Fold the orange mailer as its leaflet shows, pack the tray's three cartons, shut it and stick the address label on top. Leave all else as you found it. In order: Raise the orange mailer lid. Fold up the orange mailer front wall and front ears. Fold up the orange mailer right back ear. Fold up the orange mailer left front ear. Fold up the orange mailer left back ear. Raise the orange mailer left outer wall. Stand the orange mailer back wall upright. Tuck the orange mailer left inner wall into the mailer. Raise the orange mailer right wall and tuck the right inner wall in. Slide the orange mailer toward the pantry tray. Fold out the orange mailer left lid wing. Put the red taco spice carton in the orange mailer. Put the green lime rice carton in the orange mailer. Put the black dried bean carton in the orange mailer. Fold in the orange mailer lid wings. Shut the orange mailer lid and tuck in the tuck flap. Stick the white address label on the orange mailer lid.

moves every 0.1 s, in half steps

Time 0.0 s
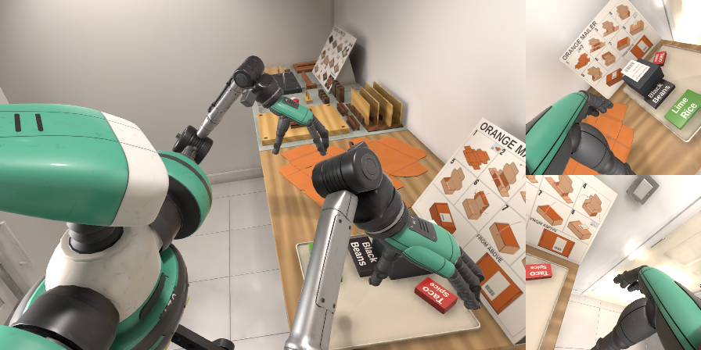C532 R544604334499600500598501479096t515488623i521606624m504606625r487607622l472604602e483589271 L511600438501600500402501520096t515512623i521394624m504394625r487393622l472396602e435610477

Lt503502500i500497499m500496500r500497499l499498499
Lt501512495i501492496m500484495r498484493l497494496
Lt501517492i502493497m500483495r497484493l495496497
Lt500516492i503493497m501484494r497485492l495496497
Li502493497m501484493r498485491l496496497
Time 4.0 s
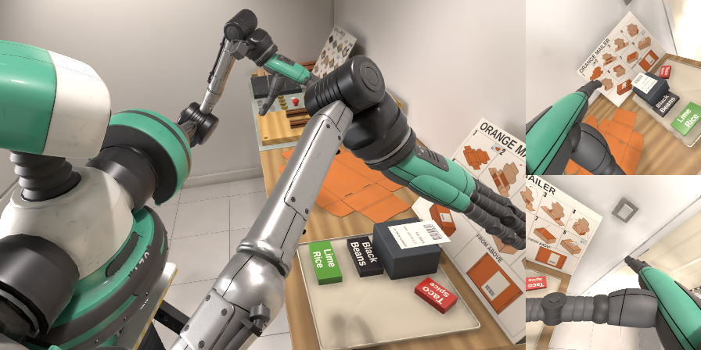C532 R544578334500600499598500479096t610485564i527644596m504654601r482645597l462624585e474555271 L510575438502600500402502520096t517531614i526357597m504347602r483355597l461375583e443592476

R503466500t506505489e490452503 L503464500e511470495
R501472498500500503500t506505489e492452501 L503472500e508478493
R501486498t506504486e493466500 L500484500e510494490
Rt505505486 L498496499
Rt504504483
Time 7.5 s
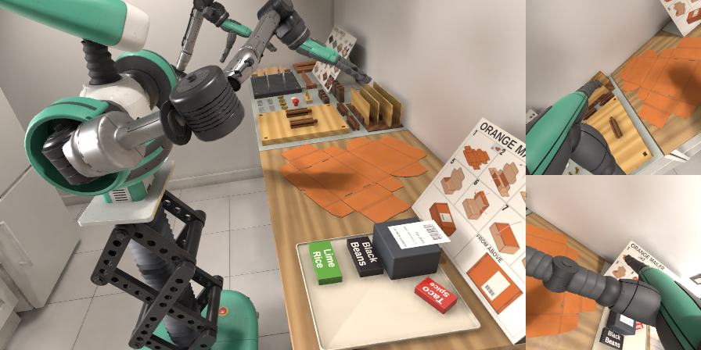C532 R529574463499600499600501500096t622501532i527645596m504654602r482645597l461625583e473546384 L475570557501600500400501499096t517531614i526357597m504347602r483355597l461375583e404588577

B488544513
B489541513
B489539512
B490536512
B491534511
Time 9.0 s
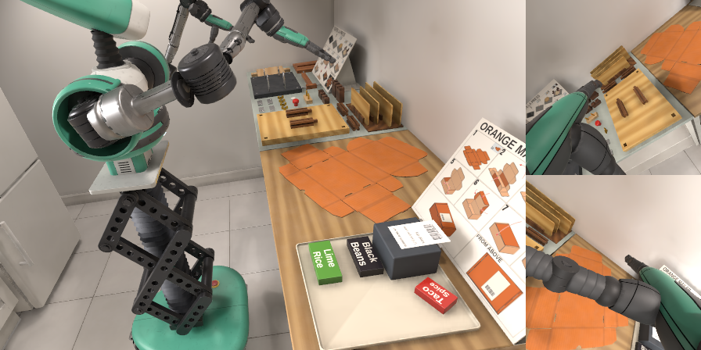C532 R518574508499600499600501508096t622501532i527645596m504654602r482645597l461625583e466546428 L456570598501600500400501491096t517531614i526357597m504347602r483355597l461375583e383588614

hold
R496502505503500502500
R494508515510502507500
R490514527519504514500
R486520537529506524500e504516501
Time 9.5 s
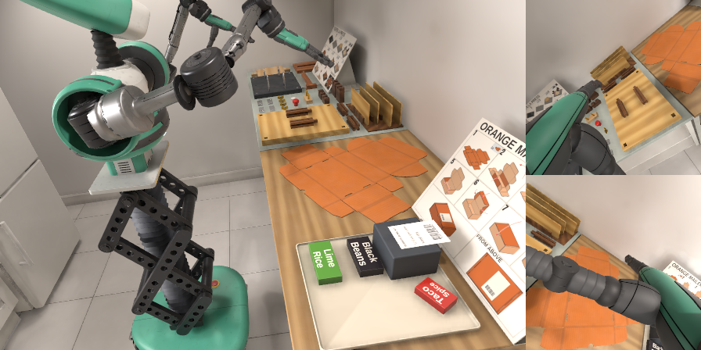C532 R516576512492599509600507506096t622501532i527645596m504654602r482645597l461625583e467547428 L456570598501600500400501491096t517531614i526357597m504347602r483355597l461375583e383588614

R480522547539508531500e504518498
R475522558549514541500e508528503
R469516569557520551500e507538500
R469506576564524562500e509544504
R472490579570530571500e508546503
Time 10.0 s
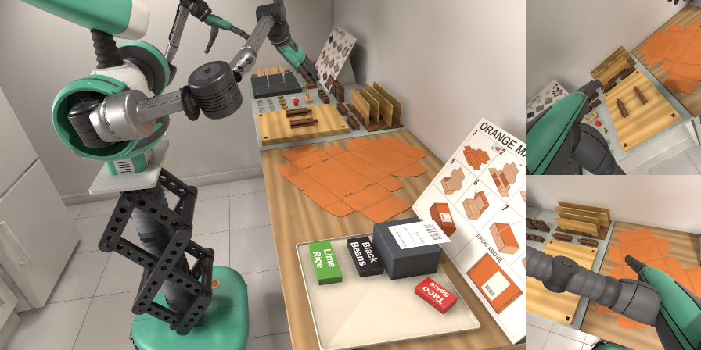C532 R508579530460573556589546503096t622501532i527645596m504654602r482645597l461625583e469555429 L456570598501600500400501491096t517531614i526357597m504347602r483355597l461375583e383588614

R482478576573538583500e506556502
R496458569576544596500e504554501
R520448557578550607500e505560504
R549440538579554620500e502564501
R581442515577556631500e497568500
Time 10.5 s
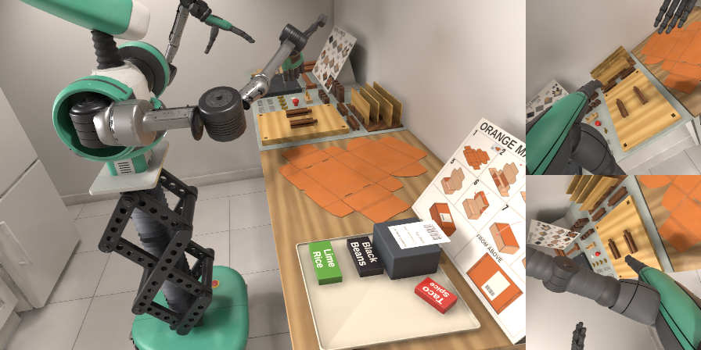C532 R513563547471480594526593528096t622501532i527645596m504653602r482645597l461625583e470569430 L456570598501600500400501491096t517531614i526357597m504347602r483355597l461375583e383588614

R614458487578556644500e493574502
R642484458579554652500e490576503
R662524431579552660500e486576502
R672572408579550662500e482576501
R669618388581550664500e477574501
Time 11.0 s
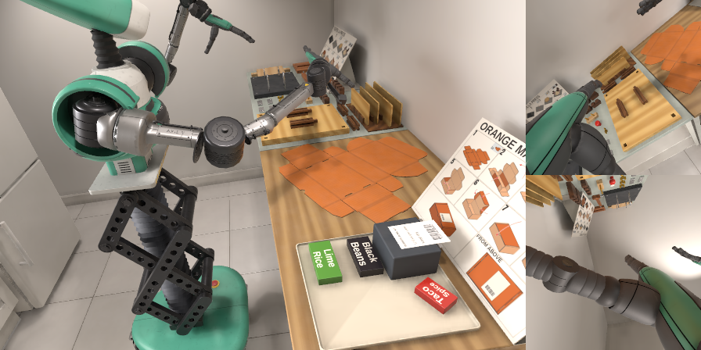C532 R550564533563448558457539581096t622501532i527645596m504653602r482645597l461625583e467587430 L456570598501600500400501491096t517531614i526357597m504347602r483355597l461375583e383588614

R654662375582554659500e477570501
R631694365580558651500e476562499
R598712363572564639500
R563708370558564624500
R529686380544560609500
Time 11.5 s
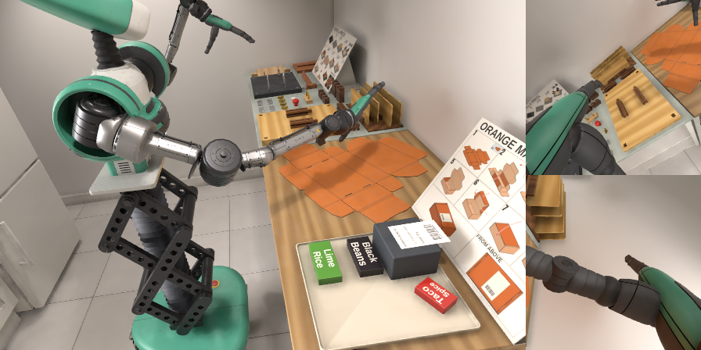C532 R581614498591541505518449584096t622501532i527645596m504653602r482645597l461625583e462600431 L456570598501600500400501491096t517531614i526357597m504347602r483355597l461375583e383588614

R504656389535554595500e494512495
R486626401527550585500e496506492
R475598412522544575500e499498492
R469572420517538565500e503492485
R465552432516532556500e503490485
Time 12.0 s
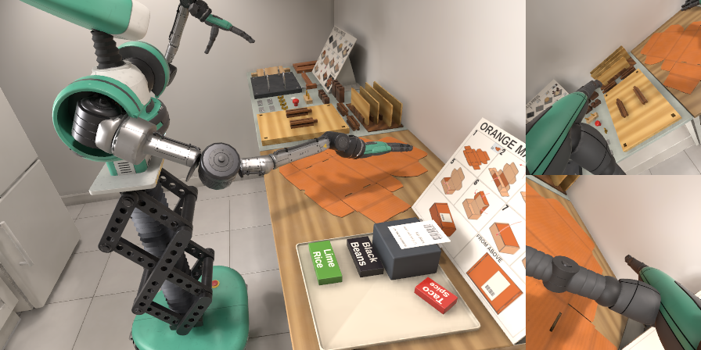C532 R574649471535593494583472548096t622501532i527645596m504653602r482645597l461625583e461601428 L456570598501600500400501491096t517531614i526357597m504347602r483355597l461375583e383588614

R464538444512528548500e503488485
R466528455509522542500
R470518466510518534500
R475514474507514528500
R480508483506510519500
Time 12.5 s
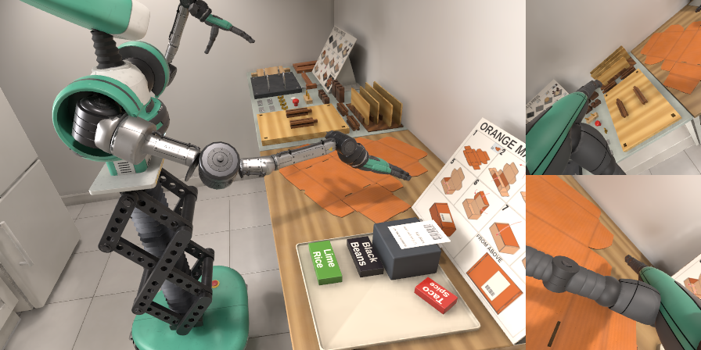C532 R565655462504600499595497531096t622501532i527645596m504653602r482645597l461625583e462599425 L456570598501600500400501491096t517531614i526357597m504347602r483355597l461375583e383588614

R487504491503504512500
R494500495501502506500
hold
hold
hold
hold
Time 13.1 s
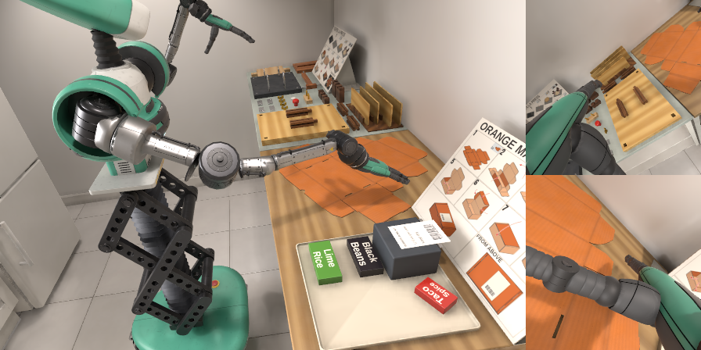C532 R564655461500600500596500529096t622501532i527645596m504653602r482645597l461625583e462599425 L456570598501600500400501491096t517531614i526357597m504347602r483355597l461375583e383588614

Le514510498
Le522518497
Le529520494
Le529518494
R500500500 L504504495e530520492
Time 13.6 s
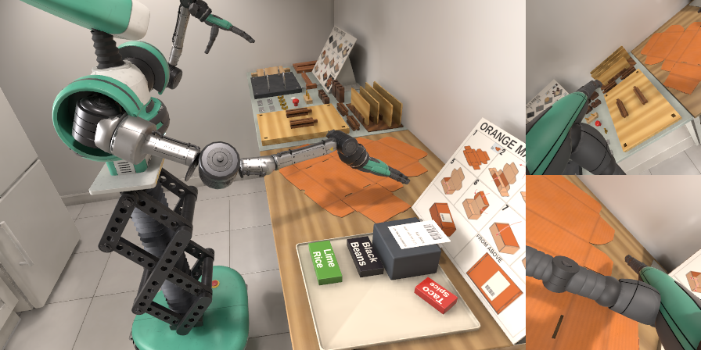C532 R564655461500600500596500529096t622501532i527645596m504653602r482645597l461625583e462599425 L456570598501600500400501491096t517531614i526357597m504347602r483355597l461375583e388592613

L515520486e524522491
L528536476500498503500e513518492
R500502500 L542556464499496504500
R500504500 L551568453498494506500
R500504500 L557574450498494506500
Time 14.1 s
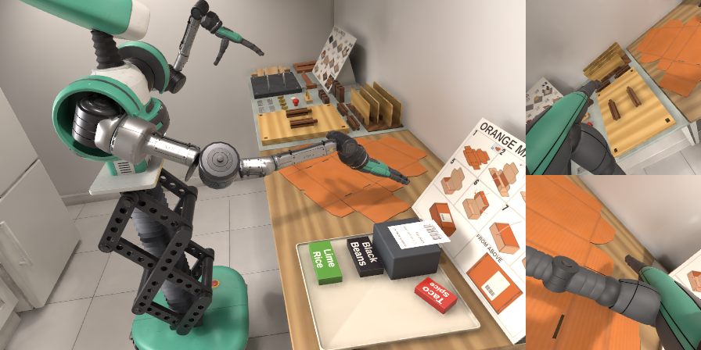C532 R564656461500600500596500529096t622501532i527645596m504653602r482645597l461625583e462599425 L464581591498600500401498489096t517531614i526357597m504347602r483355597l461375583e391596612

R500502500 L557574450499494504500
R500502500 L555576451499494504500
R500502500 L555576451499494504500
R500502500 L557574450498494503500
R500502500 L557574450498494503500
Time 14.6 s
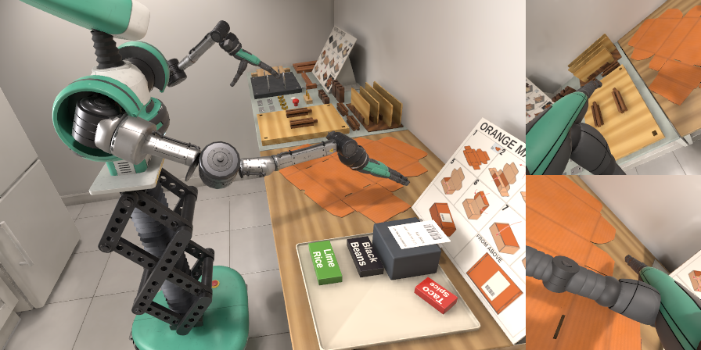C532 R564657461500600500596500529096t622501532i527645596m504653602r482645597l461625583e462599426 L480602577492600499402492484096t517531614i526357597m504347602r483355597l461375583e393590614

R500504500 L557574453498494503500
L558574451499494504500
R502504501 L559574449499496504500
L558576448499496504500
R500502500 L557576450498494503500
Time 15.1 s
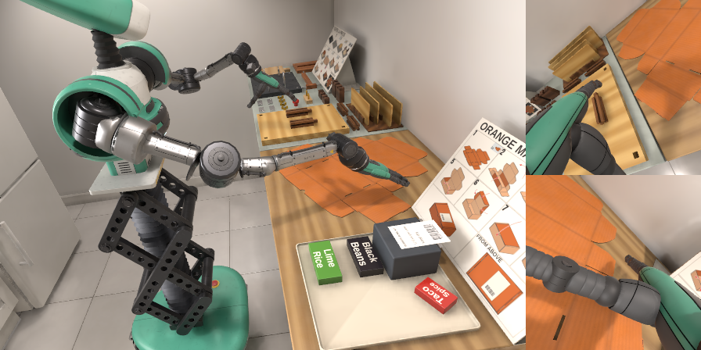C532 R564658461500600500596500529096t622501532i527645596m504653602r482645597l461625583e462599426 L494621564487599497403487479096t517531614i526357597m504347602r483355597l461375583e409599607

L557574450498494503500
R500502500 L557574450499494504500
R500502500 L557574450499494504500
R500504500 L558576451499494504500
R500504500 L557574453500494503500
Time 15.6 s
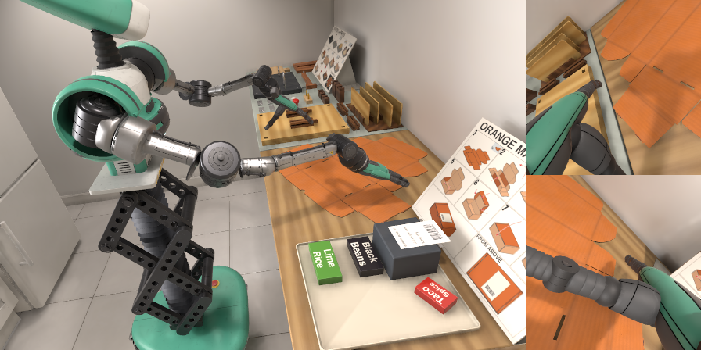C532 R564658461500600500596500529096t622501532i527645596m504653602r482645597l461625583e462599427 L508640551482598495405482475096t517531614i526357597m504347602r483355597l461375583e422609593

L553568455500496503500
R499500502 L546558462499496502500
R500500500 L535548469499496502500
L525534479499496502500
L514518488
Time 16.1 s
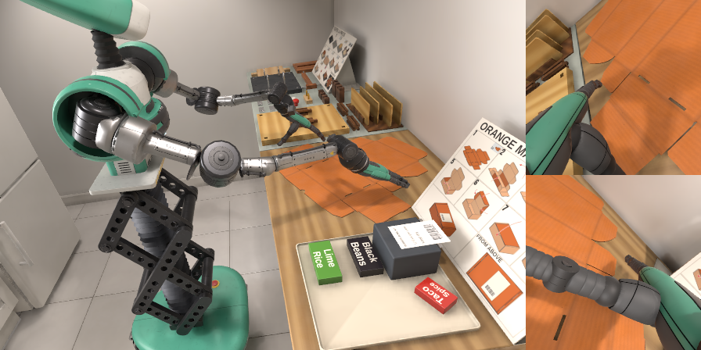C532 R564659461500600500596500529096t622501532i527645596m504653602r482645597l461625583e462599427 L517653543480598494406479472096t517531614i526357597m504347602r483355597l461375583e430614582

hold
hold
hold
hold
R498522503 L498522503
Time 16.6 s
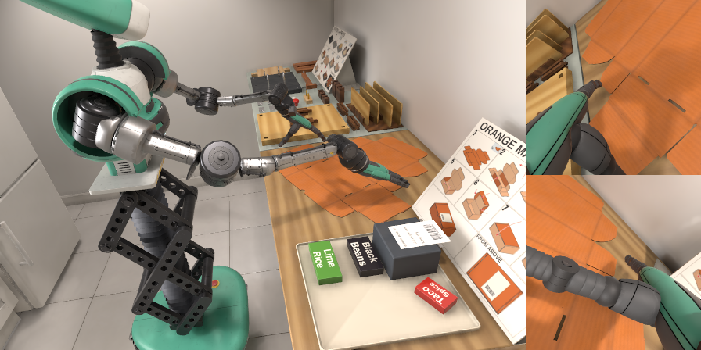C532 R564659461500600500596500529096t622501532i527645596m504653602r482645597l461625583e462599427 L518653543480598494406479472096t517531614i526357597m504347602r483355597l461375583e431614581

R496544505 L495542504
R495550506 L492548504
R498538506 L495536504
R498526503 L496528502
R499520502500498500500 L497520500
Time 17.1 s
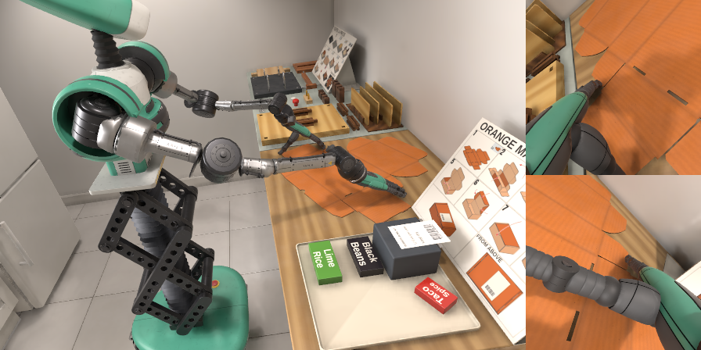C532 R564668463500600500596500529096t622501532i527645596m504654601r482645597l461625583e462600433 L517662543481598494406480472096t517531614i526357597m504345600r483355597l461375583e428616581

R500512500m500501498 L497516500m500502503
Rm500502496 Lm500504506
Rm501503496 Li500500501m500506508
Ri500503497m501499501 L500510503m500509511
Ri500504494m501496505 Lm501507508
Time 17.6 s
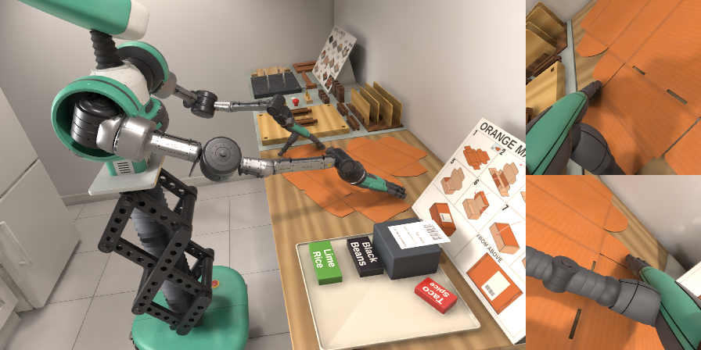C532 R563670463501600500595499530096t622501532i527646594m505657597r482645597l461625583e462600434 L517663543484599495406483471096t517531614i526356597m504346601r483355597l461375583e427617581

R502504501i500504494 Lm501502502
R502508501i500499501m500493508r500500501 Li500500499m501498497
R500510500i500495506m499490511 Lm500496494
R497510500m499489512 Lm500498496
Ri500497504 Li500502502m499502501
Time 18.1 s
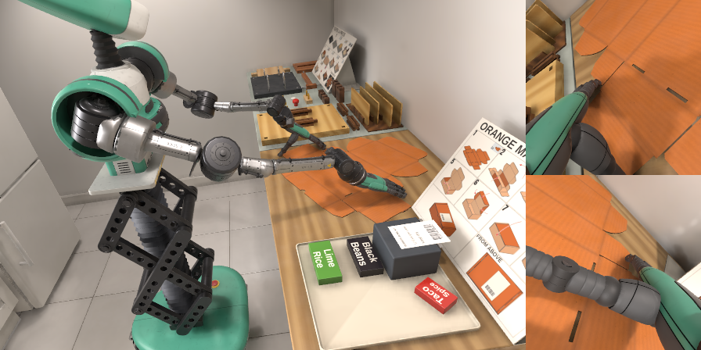C532 R564670463502600501595498530096t622501532i527644595m503655600r482645598l461625583e462600434 L516664544482598495406482472096t517531614i527355594m505342595r483355597l461375583e427617581

R497512498m500490511 L502504501498498506500i500504505m499507509
Ri500498503m501490511 Li500505506m499509511
Ri499498503m502490511r500500499 Li500506507m498506509r499500500
Ri499497503m502490511 Li500506507m498507509
R487510498 L495508496i500505506m498508510
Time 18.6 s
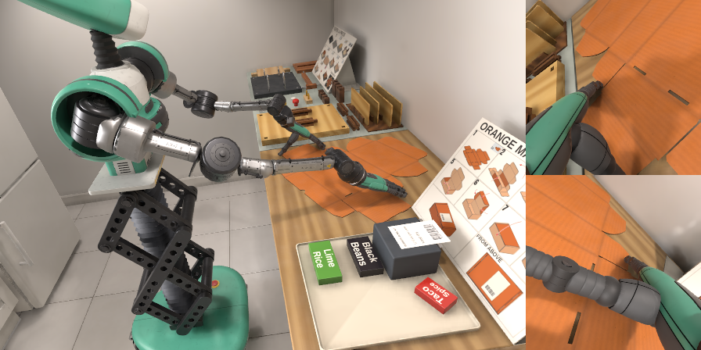C532 R564669463504600501595496530096t622501532i527643598m504653603r482645597l461625583e462600434 L517663544483598494406482471096t517531614i527358599m504344600r482355597l461375583e427617581

R475510497i499499501m502493508 L493508492i500503504m498511512r501500500
R464506496497502510500i499499500m503497503 L489508487i500501501m499509510r501500500
R453502493497502515500i500500499m503502498e485518452 L485506484i501499498m500506507
R440494491495504521500i501499500m502505493e485510449 L473506485498504506500i502496494m502503503
R431490486491504526500i502500500m500505493e487508451 L464508491498506506500i503495494m505501500
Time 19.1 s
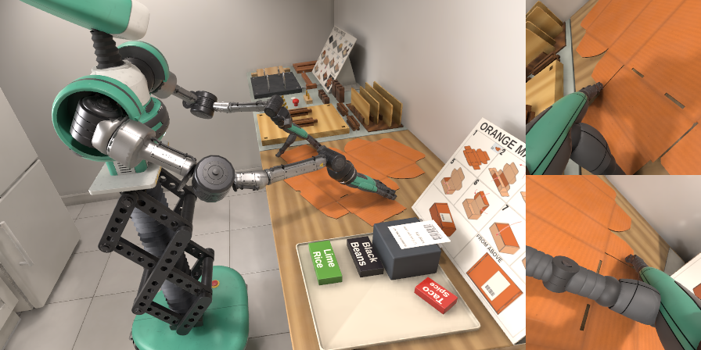C532 R554668462496600499596504527096t622501532i526644595m506658597r482645597l461625583e458606422 L514663541483598495406482472096t517531614i526358598m503345600r483355597l461375583e426617581

R425484487492506528500i503498504m499505493 L459508495498506506500m507499498
R423484486493506527500i503496506m498504493 L458506499498506506500i503496494m506502501
R421488486496506519500m497503495r500499501 L457502501498508506500i502496494m503507508
R418494487496506512500i500492509m499496506r500499502 L458502504499508504500i500496495m499512513
R418500487497506508500i499494506m500492511r500500501 L458504504499508504500i498497496m495510511
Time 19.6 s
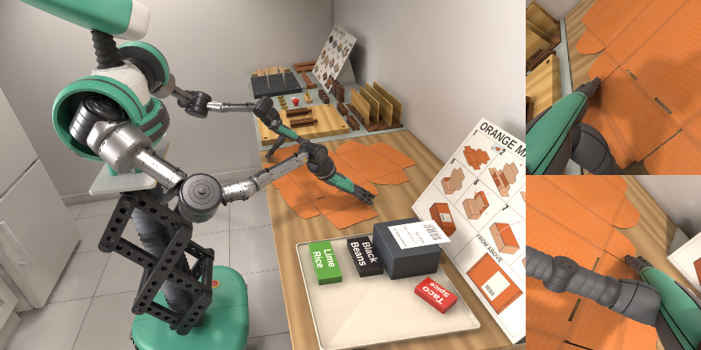C532 R536665459483598496596518522096t622501532i528644596m503661591r482645597l461625583e451609408 L505663541482598495405481477096t517531614i529352591m508344598r483355597l461375583e419618586

R417502489498506506500i498497503 L458506504499508504500i498502502m491508510e474492525
R415506487499506504500i497499500m501495506 L456508505498508506500i498505507m489506508
R415506487498508506500i497500500m501493508 L456508505500508507500m490505506
R417506489498508506500i497500499m502491510 L456508505500508507500m494509510
R415506490498508506500i499500500m502488513e462498454 L455508504498506506500m501506508r499501501
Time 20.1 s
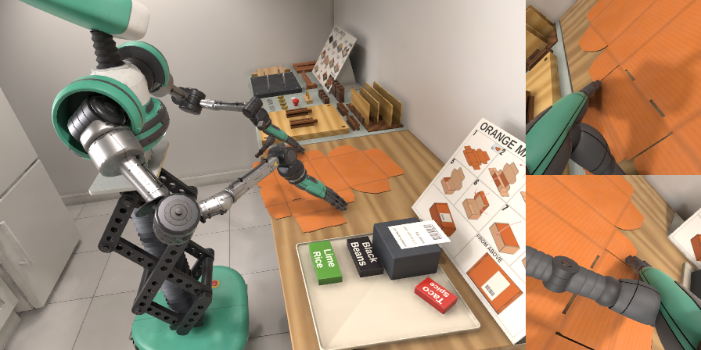C532 R516664457482598497597518516096t622501532i525643597m504656599r482645598l461625583e439613395 L495663542482598498403482484096t517531614i527356596m497345600r483354597l461375583e412616593

R413506491501506506500i501500500m502487513 L455508504498506506500i500501501m509500501
R413508491500506507500m501487513 L453510503500506507500m513496496
R414510492500508507500i502500500m500487513 L456508500498508509500m513495493
R419510492m498488512 L458508499497508508500i500501500m513496493r500501502
R430510494498506509500m497489511 L466506500498506506500m510497494r500503504
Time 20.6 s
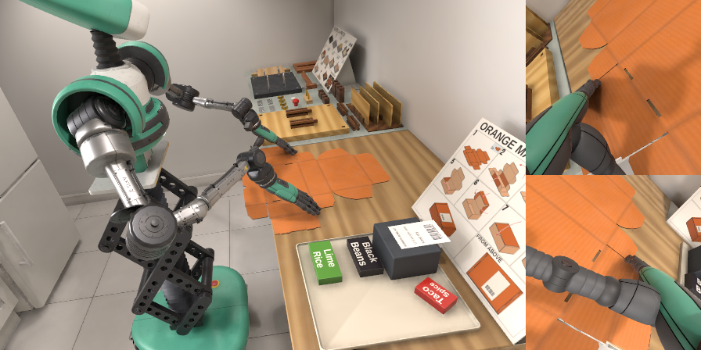C532 R494664456483599499598517510096t622501532i527643597m505653602r482645598l461625583e429611385 L484664543482598498402482490096t517531614i527354594m512339592r482352594l461375583e405614598

R442510495m496489511 L473506500499504504500i500503503m501499499r501506507
R456510495498504509500 L478506499i500505506m491502504r501505505
R466510495 L483506500498502506500i500507508m488505508r500504505
R480508497m499488512 L488506499500502507500i500505507m492506509r500505505
Rm501488512 Lm498506507r500507507
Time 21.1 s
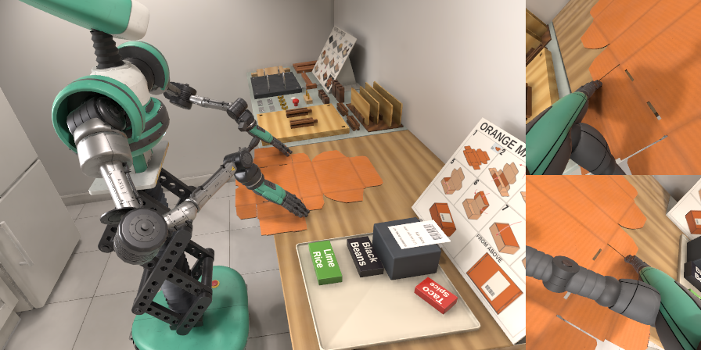C532 R486664455483598499598517508096t622501532i527643597m502654601r482645598l461625583e425610382 L481663543482598499402482492096t517531614i527356597m504342597r482355597l461375583e402612600

Rm503488512 Lm500508510r500505505
R494510498m504489511 Li500504504m501509510r500505505
Rm505489511 Li501498497m502512513
R490510500m505489511 L490510500i501496494m502512513r500503503
R486508499m505489511 L486510499m503513513r501501502
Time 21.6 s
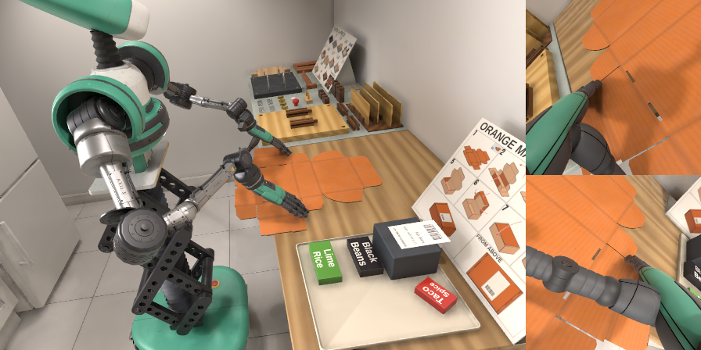C532 R486664455483599499598517507096t622501532i527643597m505654601r482645598l461625583e424610381 L481663543483599499402483492096t517531614i527355595m504345600r482357599l461375583e402612600

R483508500m504489511 L483510500i500498497m503513513
R486508499m502489511 L483510500i499501502m504513513
Rm499489511 Li499502503m503513513r500499499
R492510501m497489511 Lr499497496
R493510500500500507500m495489511 Li500502502m501513513r498496494
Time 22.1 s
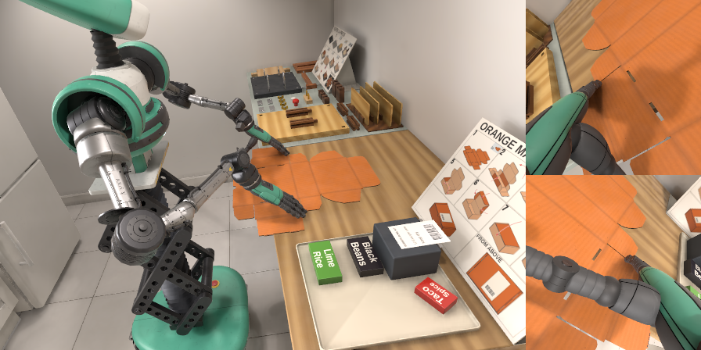C532 R485664455483598499598517508096t622501532i527643597m506654601r482645598l461625583e424610381 L479663543483599499402483492096t517531614i527356596m506346601r483356598l461375583e401612601

R493508500m494489511 Lm500513513r497496494
Rm494488512 Lm499513513r499499499
R496506499 L494508498m498513513r500501502
R498496499m496488512 L496498499m497513513r501503504
R504484498m499488511 L500486497
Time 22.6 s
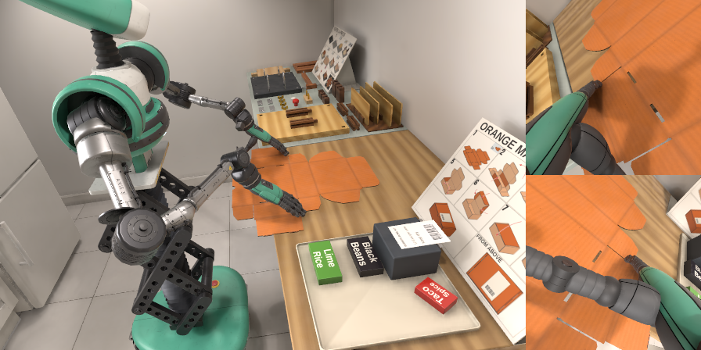C532 R484663455482598499598518508096t622501532i527643597m501651605r482645598l461625583e424610381 L479662543482598499402482493096t517531614i527357597m504348604r482355597l461375583e401612601

R512470497501498506500m501490509 L504472491499500504500
R522464494502494501500m505496503 L507464478498502499500m500506506
R536474484504484495500m506506494 L508466449499506484500m502496496
R547492477508476489500m503509492 L506476420500508473500m502491491
R550506472511470485500m500507493 L502486402501510468500m501492491
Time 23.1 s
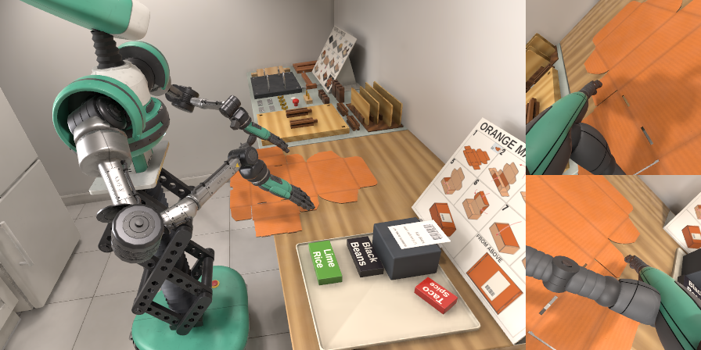C532 R491658452485599499597515518096t622501532i527643597m506649606r482645598l461625583e425606379 L481655534492600499400491496096t517531614i527357597m504352608r482355597l461375583e404615597

R550510469511470485500m498504496 L501490397499510467500m501495494e515540456
R551510471511470485500 L500492398500512466500
R553510472510470483500 L502494402500512466500
R552512473510470483500 L502502410500510470500
R550512472510470483500 L502512422500508473500
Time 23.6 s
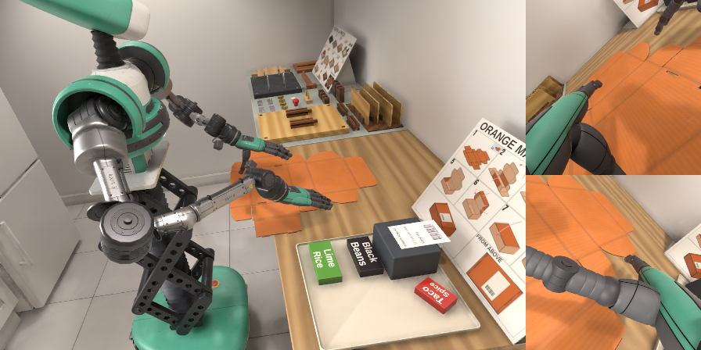C532 R506661445499600507588498547096t622501532i527643597m504653602r482645598l461625583e423601374 L482654507522598499403522506096t517531614i527357597m505347602r482355597l461375583e407625585

R550512472511470485500 L503528452500504483500
R550512472511470485500 L503540482
R553510472510470483500 L503540500498500499500
R550512472510470483500 L502530504t501500500
R551512471510470483500 L502518501t501500500
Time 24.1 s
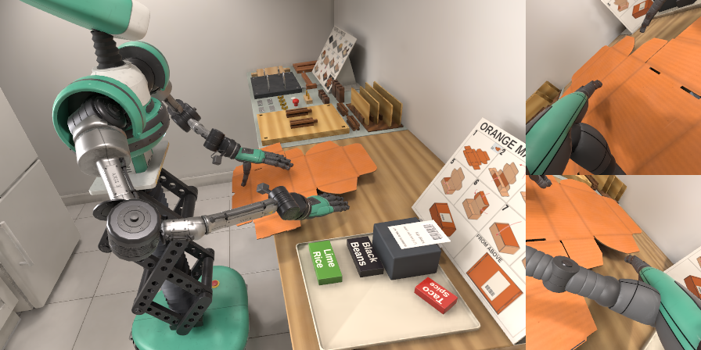C532 R520664437509598517572482567096t622501532i527643597m504653602r482645598l461625583e426601376 L483662503527596498404527507096t517531614i527357597m505347602r482355597l461375583e405629580

R551512471509470484500 Lt499499500e504496505
R553510472509468484500 Lt496498501
R552512476509470484500 Lt493497501
R547528490508474486500
R541542505505482489500 Lt493498500
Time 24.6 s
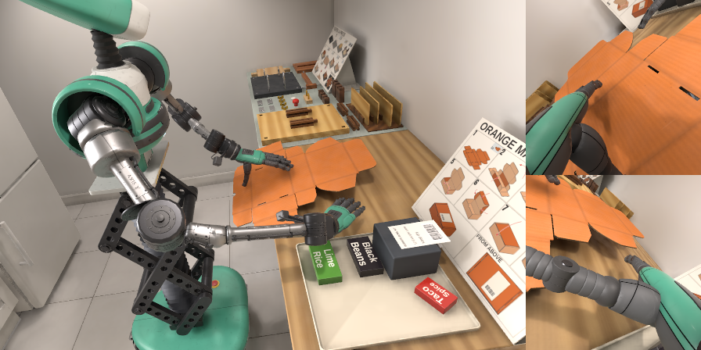C532 R532668432516595527552469580096t622501532i527643597m504653602r482645598l461625583e435609388 L483662502527596498404527507096t512529614i527357597m505347602r482355597l461375583e406628581

R530546517504490495500 Lt497499500
R521540523 Lt499500500
R512526528498500499500 Lt501501500
R507512535e509500512
R505502544e507500508 Lt498499500
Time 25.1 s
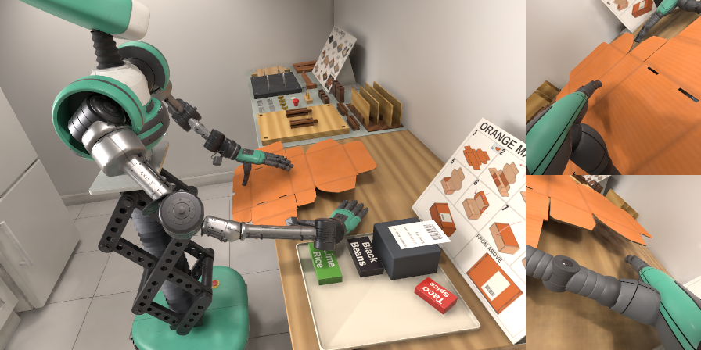C532 R537676439516594529547467582096t622501531i527643597m504653602r482645598l461625583e442612398 L483662502527596498404527507096t510530614i527357597m505347602r482355597l461375583e406628581

R506500549e506502512 Lt496497501
R505502551t500500501
R504502545 Lt500499501
R503502537t500502498
R504500528t500503497
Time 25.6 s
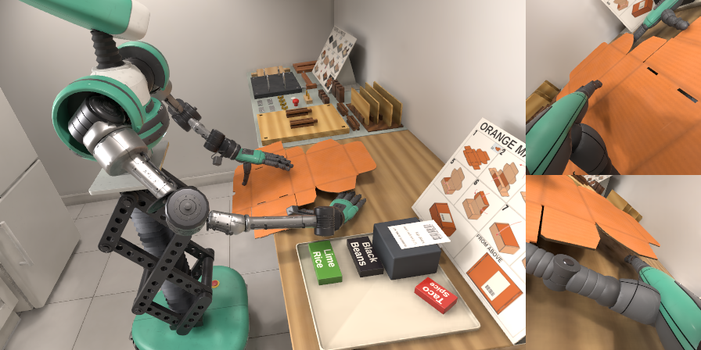C532 R538676451516594529547467582096t622502529i527643597m504653602r482645598l461625583e444613402 L483662502527596498404527507096t508529614i527357597m505347602r482355597l461375583e406628581

R504500515t500503497 Lt498498500
R501500506t501503497 Lt497497500
Rt500499501 Lt498498501
Rt500497504 Lt503501501
Rt499496505 L499498502t505502500
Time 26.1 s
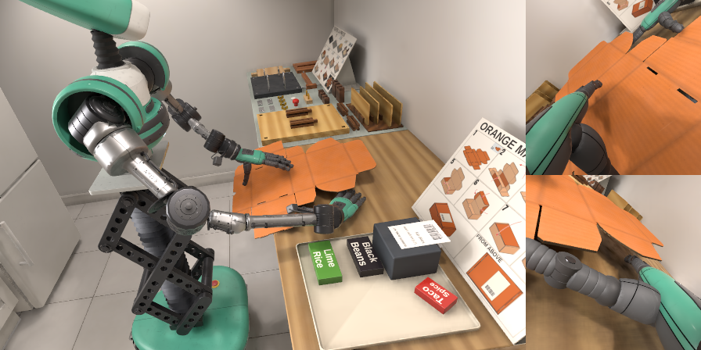C532 R538676452517594529547467582096t622504528i527643597m504653602r482645598l461625583e444613403 L483663502527596498404527507096t507529614i527357597m505347602r482355597l461375583e406628581

Rt499496504 L499488502500502503500t499499500
Rt498495506 L498478503500502507500t495498499
L489472502502502511500t498499500
Rt500500499 L475474504502502514500t505502500
Rt501502496i500499502 L455486504501502516500t509504500
